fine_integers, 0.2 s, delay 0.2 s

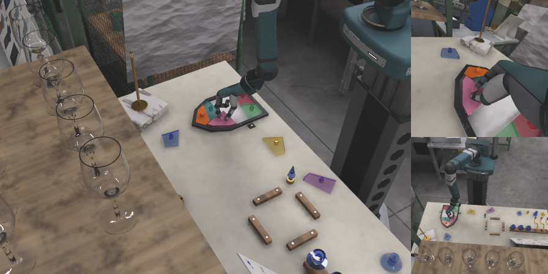R 516 -147 35, 32 26 -91, 64 -77 1, 5, tips 16 32 124, 16 59 126, 7 45 63. Camera 989 911 1151, -24 -64 -73, -93 37 -1
51645,-14666,3512,-27663,-9985,-6037,528,1557,3176,12433,1586,5886,12555,691,4522,6328

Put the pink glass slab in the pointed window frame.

52362,-14515,3494,-27604,-10071,-5901,0,1622,4261,12143,1697,4827,12266,687,4494,6401
